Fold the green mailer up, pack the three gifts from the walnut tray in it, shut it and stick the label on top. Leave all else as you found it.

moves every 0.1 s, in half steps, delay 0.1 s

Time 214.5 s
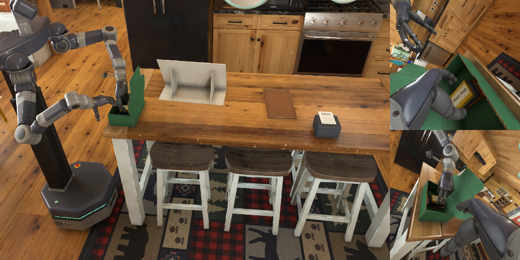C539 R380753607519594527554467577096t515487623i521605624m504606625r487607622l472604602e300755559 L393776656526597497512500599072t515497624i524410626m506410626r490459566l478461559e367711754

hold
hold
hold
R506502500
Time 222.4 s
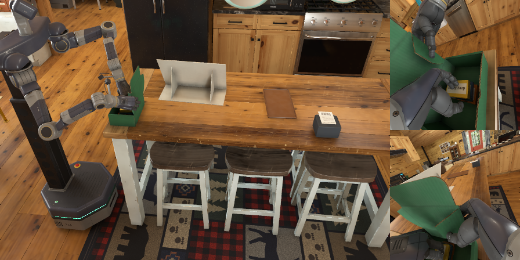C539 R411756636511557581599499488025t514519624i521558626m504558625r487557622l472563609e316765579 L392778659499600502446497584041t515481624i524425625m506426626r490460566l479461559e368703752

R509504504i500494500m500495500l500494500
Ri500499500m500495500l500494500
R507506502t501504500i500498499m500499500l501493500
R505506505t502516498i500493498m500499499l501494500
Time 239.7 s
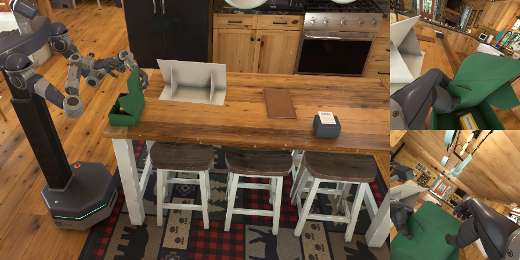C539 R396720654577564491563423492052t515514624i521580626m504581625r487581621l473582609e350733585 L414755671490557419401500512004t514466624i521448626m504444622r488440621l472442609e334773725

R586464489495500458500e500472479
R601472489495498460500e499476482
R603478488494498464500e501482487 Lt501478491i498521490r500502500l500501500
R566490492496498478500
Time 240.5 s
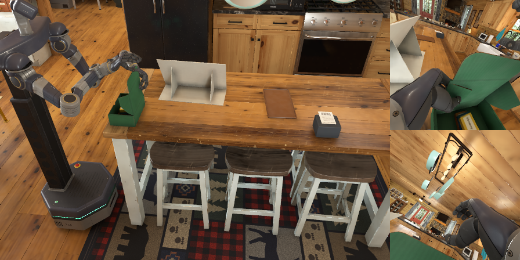C539 R420709651595531489530405496052t515514624i521580626m504581625r487581621l473582609e350728580 L414756671490557419401500512004t515466623i522449626m504444622r488444621l472444609e334773725

Lr500502499l501502500
R504512499
R500526500
R494532502
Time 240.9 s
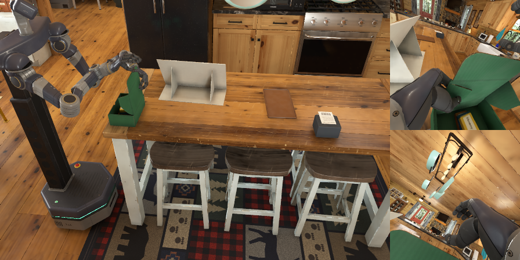C539 R420710651594531489531405496052t515514624i521580626m504581625r487581621l473582609e350729580 L414756671490557419401500512004t515466624i522449626m504444622r487445620l473445610e334773725

R490526501 Lt500477491i497522490l500502499
R484520500
R478520502t499496500e498504501
R470522504t499493500e498504501
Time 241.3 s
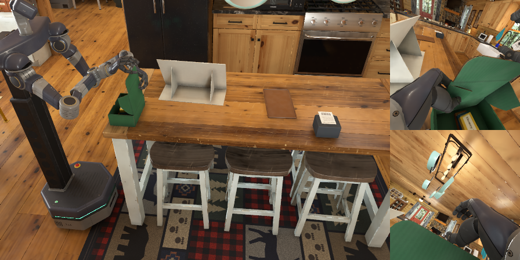C539 R415714652595531489530405496046t516520624i521580626m504581625r487581621l473582609e348732580 L414755671490557419401500512005t513467624i521450625m504444622r487445620l472446609e334773725

R464526504t499491500
R462532504t499490500 Lt502474490i498518491
R465540501t499489500
R469548502t498488500 Li498516492
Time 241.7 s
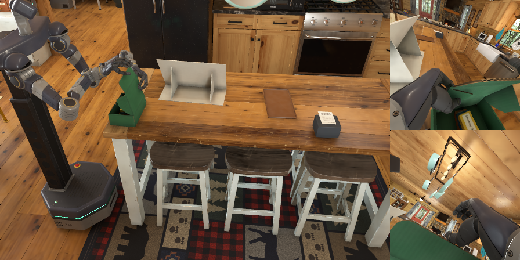C539 R406717653594531489531405496046t516519624i521580626m504581625r487581621l473582609e347734580 L414756671490558419401500513005t512469624i521452625m504444622r487445620l472445609e334773725

R475554501t499488500e496518507
R485548500500500508500t499490500
R499538498503500524500
R510528497504500543500
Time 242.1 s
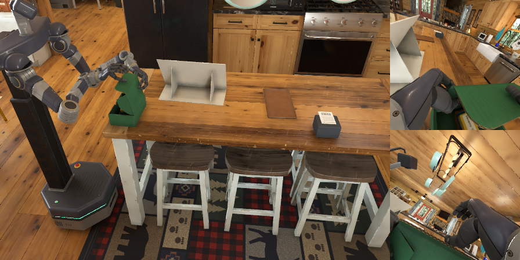C539 R401727653591539489539408494055t516510625i521580626m504581625r487581621l473582609e345739581 L414756670490558419401500513005t513469624i522452625m504444622r487445620l472444609e334773725

R514524498506500559500t498496499e510502520
R515524500506500567500e516496529
R516526500507500569500e522492533 Lt504473490i497515493
R518528499507498569500e525484537
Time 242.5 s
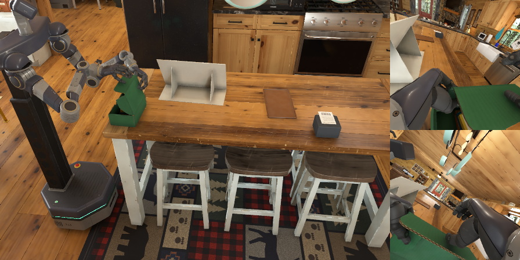C539 R403731653569572492571430490049t515517624i521580626m504581625r487581621l473582609e346739583 L414756670489558419401500513005t512469624i522453625m504444622r487445620l472444609e334773725

R520530498508498573500e529476536 Ll500503499
R516526500506498559500t498487501e524478533 Li497513494
R509518502502498531500t498486501 Lt505471489l499503499
R504512501
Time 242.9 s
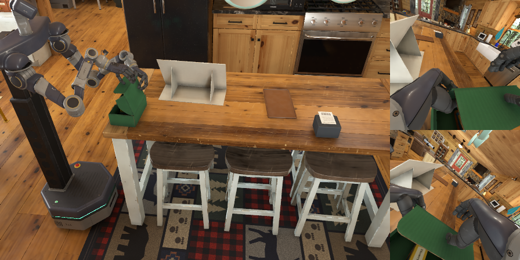C539 R404736653531595497594469488052t514513624i521580626m504581625r487581621l473582609e351736590 L414756670489558419401500513006t512470624i521453624m504444622r487444620l472443609e334773725

Rt499490500
hold
Rt499494500 Lt505474490i499512494
R506512500501500512500t499496500 L505504503t502488497i500506498r500501500l500502500
R508518500504500528500t500497500 L498506507t500501500i500499500r500499500l500499500
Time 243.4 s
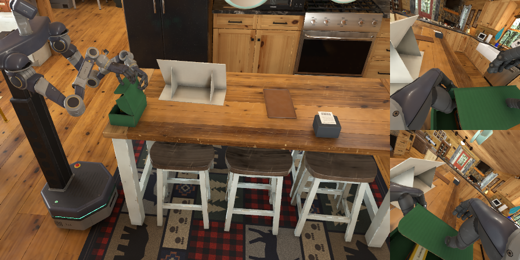C539 R404736653531595497594469488057t514509624i521580626m504581625r487581621l473582609e351736590 L414756670489558419401500513006t512469624i520453624m504444622r487444620l472443609e334773725

R511520501504500538500t500499500 L495508512t500501500i500498501m500498500r500498500l500498500
R513518501503500541500 L496508514t500502499i500496501m500496500r500497500l500498500
R513516501503498541500t500504501 L498506515t500503499i500494501m500495500r500496500l499495500
R513518501505498540500t500506501 L499506517t502506499i500484500m500489501r500494500l498490500
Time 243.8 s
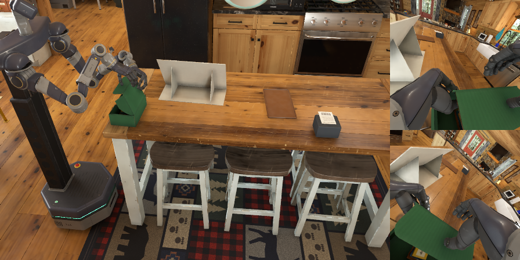C539 R404739653501600500599499488060t515505624i521580626m504581625r487581621l473582609e355732596 L412756672490558419401500512012t511474624i521451625m504442622r487441621l473440610e332774725

R512518499504500538500t500508501 L502506520t503514500i500468498m500482503r500480500l499478498
R512520499504500538500t500509500 L503504520t504515500i500471498m500483503r500479500l499482499
R513522501505500540500t500508500e513468511 L505504519t504512500i500483499m500490502r500485500l501489499
R514522498504500538500t500508499e513458501 L505504519t504507499i500498500m500497500r500497500l500498500
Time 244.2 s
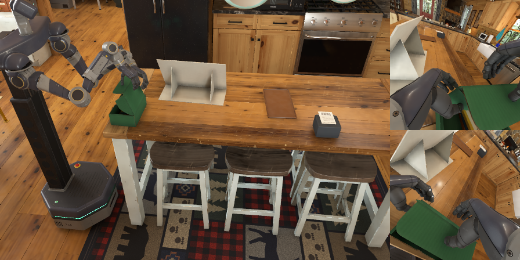C539 R404742653471596504595529489057t514509625i521580626m504581625r487581621l473582609e358726601 L411757677490557419401500512051t514488624i521421624m504423625r487421621l472420609e331774726

R512516499503500526500t501508499e507468494 L508504523t501500500i500502501
Rt501509499e500492494 L512504528t499496501i500502501r500503500
Rt501509499 L512504551500486500500t499494501l500501500
L512504580500466500500t499494500
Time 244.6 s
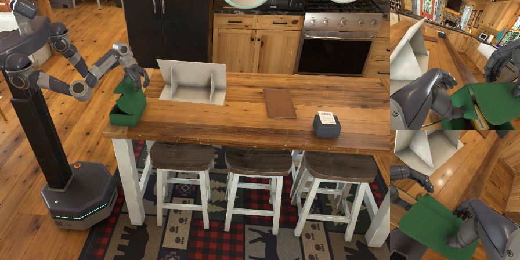C539 R405743653456590505589544489055t514511624i521580626m504581625r487581621l473582609e359722602 L412757682490557419401500512054t516491624i521422625m504422625r487421621l472419609e331774727

Rt501508500 L506504596500450500500
Rt501508500 L502504597500440500500
Rt502508500 L502504568500454500500t500499500
L503504526500480500500
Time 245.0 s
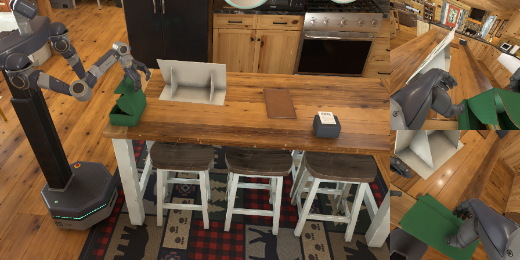C539 R404743653456590505589544490053t514513624i521580626m504581625r487581621l473582609e359722602 L414757701518557420402500478048t515485624i521422626m504422625r487422621l472420609e322778726

hold
hold
hold
Rt502507500
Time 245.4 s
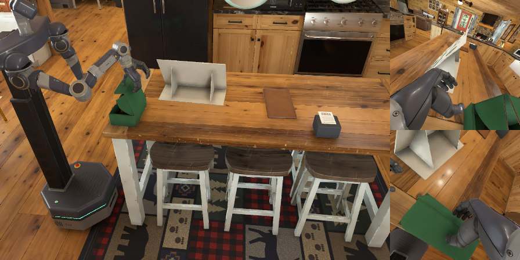C539 R405743653456590505589544490052t515514624i521580626m504581625r487581621l473582609e359722602 L414757705526557422405501469047t515485624i521422626m504422625r487422621l472420609e319778726

hold
R504510499498502494500t501503500i500495500m500495500r500495500l500495500 L499502502505506496500
R494518500495506476500t501500500e488514456 L485498513521528486500
R484524502495506460500t500501500i500499500m500498500r500495500l500495500e479526439 L471494523537548475500
